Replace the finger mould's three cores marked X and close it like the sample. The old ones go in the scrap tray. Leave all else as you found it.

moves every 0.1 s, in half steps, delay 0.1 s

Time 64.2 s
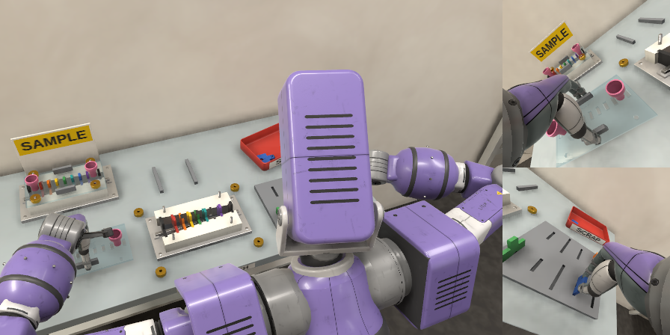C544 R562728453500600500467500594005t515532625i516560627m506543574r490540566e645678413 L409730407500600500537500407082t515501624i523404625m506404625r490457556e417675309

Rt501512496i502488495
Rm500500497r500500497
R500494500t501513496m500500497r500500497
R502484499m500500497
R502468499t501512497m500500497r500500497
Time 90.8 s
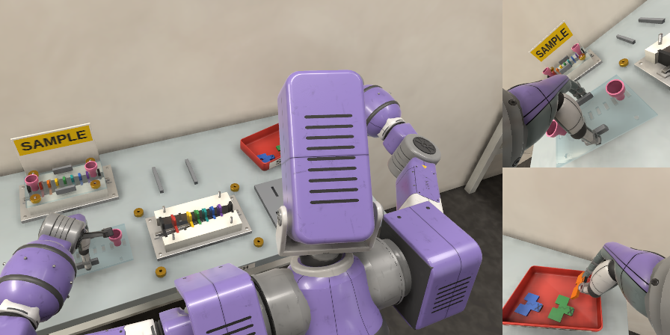C544 R539721523461591484463500593004t515533624i516559625m507545563r490544556e602684442 L409730407500600500537500407082t515502624i523404625m507404625r490457556e417675309

R501536502
R500518500
hold
hold
hold
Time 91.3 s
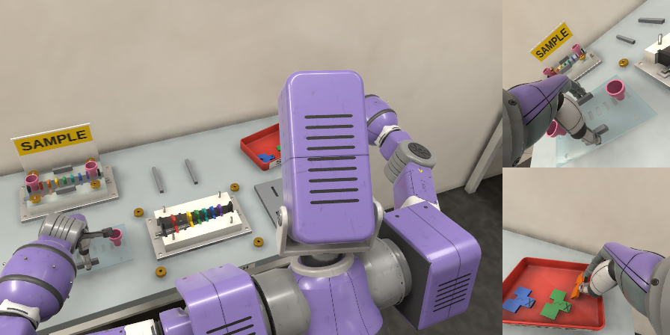C544 R540728523461591485463500593004t515533624i516559625m507545563r490544556e600687441 L409730407500600500537500407082t515502624i523404625m507404625r490457556e417675309

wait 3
R502502499t501506498i501495498
Rt500501500i500499500
Rt500499500i500501500
R500498500t500498500i500501500
Rt500498500i500502500
R500496500t500497500i499502500
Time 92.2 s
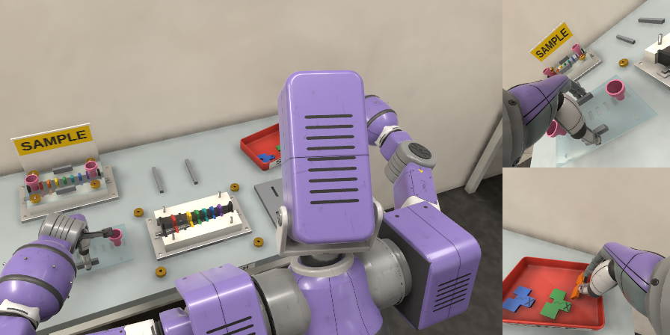C544 R540728523461591485463500593007t515532625i516561626m507545563r490544556e601687441 L409730407500600500537500407082t515502624i523404625m507404625r490457556e417675309

R501482502t500494500i499506500m500498503r500498504
R504464500m500498505r500497506
R513450481502500495500i500504500m499499508r500497507
R523444459503500489500r500499506
R529460433506502483500m500500504r500500504e582472475
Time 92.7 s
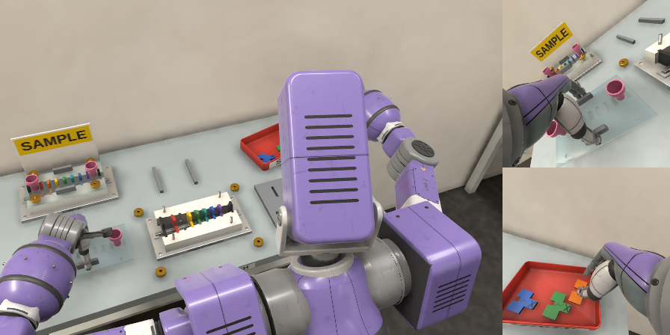C544 R541722522462591485463500593015t515526624i515568626m507543568r490541561e603685441 L409730407500600500537500407082t515502624i523404625m507404625r490457556e417675309

R533482412508502477500m500500502e593476461
R535498403507502475500m500500502r500500501e583482460
R534500401507502475500r500500501e573484459
R534500401507502475500m500501502
R533500403507500475500
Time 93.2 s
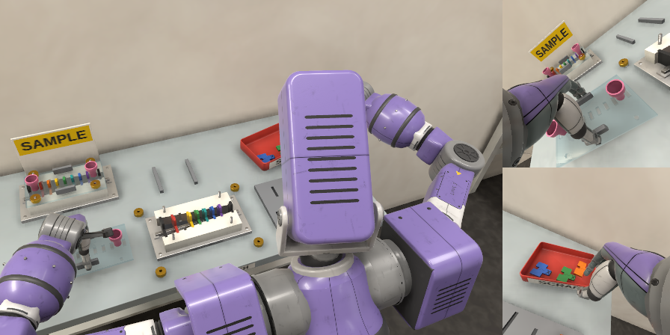C544 R550717501480598493465500594016t515525624i515568626m506543573r490540566e625679432 L409730407500600500537500407082t515502624i523404625m507404625r490457556e417675309

R533502403507500475500
R531506412507502475500
R523514434504502482500
R513522465
R505518488 Lt500475500i500515501
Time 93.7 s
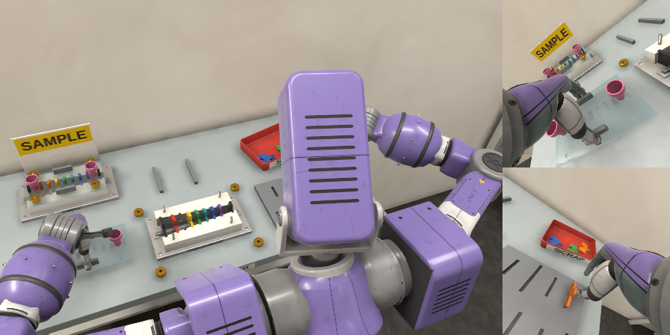C544 R559718479499600500467499594016t515525624i515568626m506544574r490540566e636677423 L409730407500600500537500407082t515502624i523404625m507404625r490457556e417675309

hold
hold
hold
R500500500502500499500
hold
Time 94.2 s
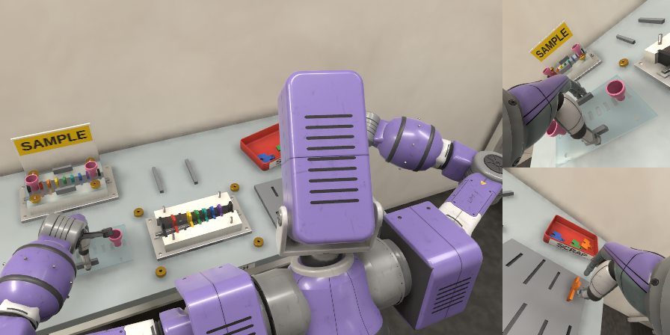C544 R559720478500600499467501594016t515525624i515568626m506544574r490540566e636678423 L409730407500600500537500407082t514502624i524404625m507404625r490457556e417675309

hold
R500516500
R500530500
R500536500
R500532500
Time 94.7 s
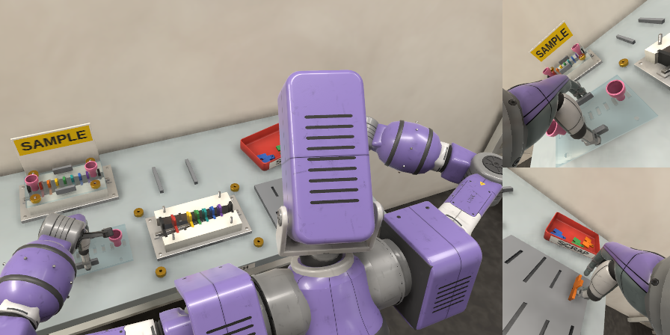C544 R559724478500600500467500594016t515525624i515568626m506544574r490540566e636679423 L409730407500600500537500407082t514502624i524404625m507404625r490457556e417675309

R500522500 Lt502475500m499512499
hold
R500502500
hold
hold
hold
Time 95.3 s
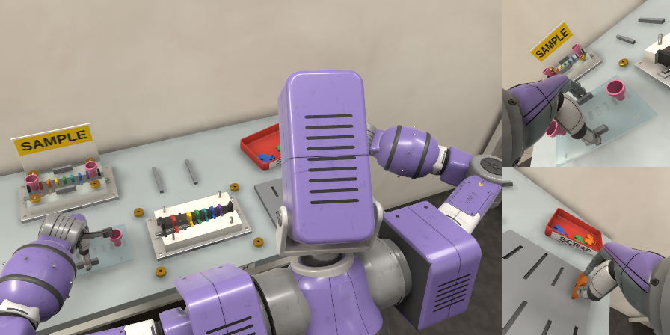C544 R559728478500600500467500594016t515525624i515568626m506544574r490540566e636680422 L409730407500600500537500407082t515502624i524404625m506404625r490457556e417675309

hold
Rt500505500i500494500
hold
R499500498t500505500i500494500
Rt500505500i500494500
Rt500504500i501494500
Rt500505500i501493500
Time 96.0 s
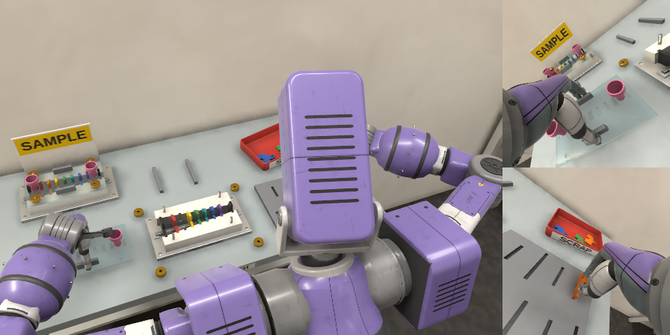C544 R559728478500600500467500594006t515531625i515561626m506544574r490540566e636680422 L409730407500600500537500407082t515502624i524404625m506404625r490457556e417675309

Rt500503499i501495498
Rt501508497i501492496m500500498r500500498
Rt501512496i502488495m500500497r500500497
Rm500500497
R500492500i502489497m500500497r500500497
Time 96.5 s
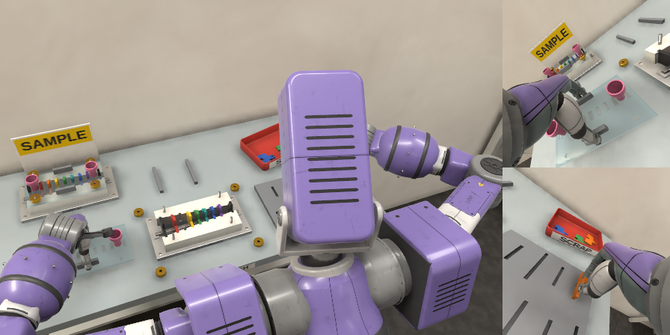C544 R559728478500600500467500594004t515532624i516558625m506544572r490541564e636680422 L409730407500600500537500407082t515502624i524404625m506404625r490457556e417675309

R500482500m500500497r500500497
R500466500m500500497e501482502
R502454499m500500497r500500497
R496436497
R484418493m500500497r500501497
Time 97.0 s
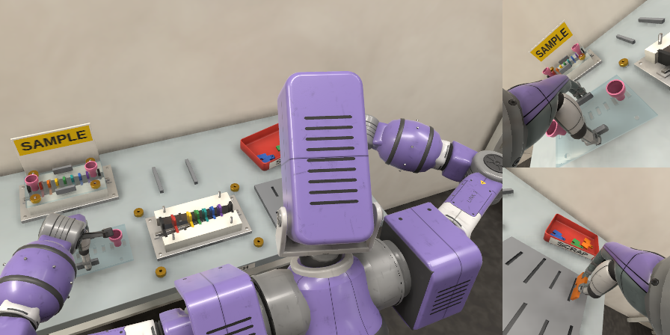C544 R559720477500600500467500594004t515532624i516558626m506544568r490541559e636677423 L409730407500600500537500407082t515502624i524404625m506404625r490457556e417676309

R461426483
R430460466t502512496m500500497r500501498
R407486453
R401498450e425494551
R401500450m500501498r500501499e417490549
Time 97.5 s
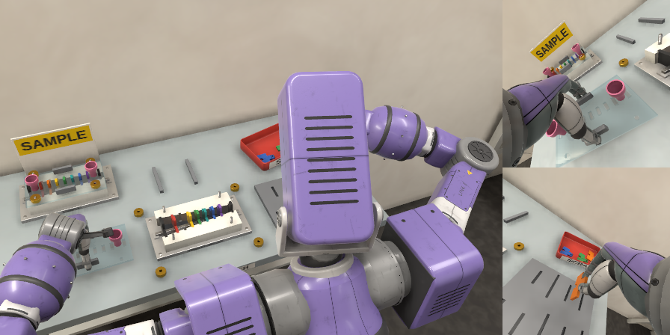C544 R544708470500600500467500594004t515533624i516559626m507544564r490542556e627674430 L409730407500600500537500407082t515502624i524404625m506404625r490457556e417675309

R400500448
R401502450
R401500450
R400500448
R403500449e393492521
